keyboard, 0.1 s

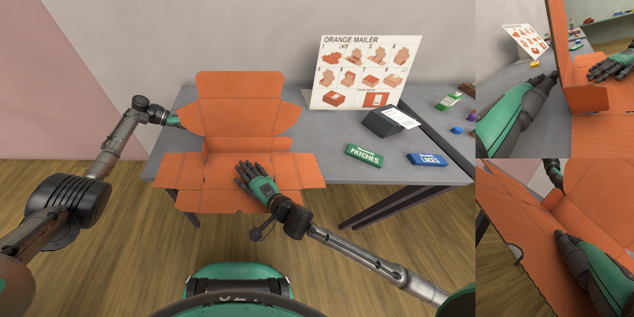R 47 525 259, -18 91 36, -45 -41 79, 29, tips 55 104 74, 27 143 98, 4 153 103, -18 144 99, -40 123 86. L -148 444 425, 41 86 -30, -87 27 -40, 34, tips 64 -99 76, 27 -144 97, 4 -153 102, -18 -145 97, -40 -123 85. Base. Head 0 43. Camera 1255, 0 79 61, 100 0 0

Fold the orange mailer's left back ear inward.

R> x15 middle -1 1 0 L> a23 r2 s4 k1 j2 x1 thumb -1 0 0
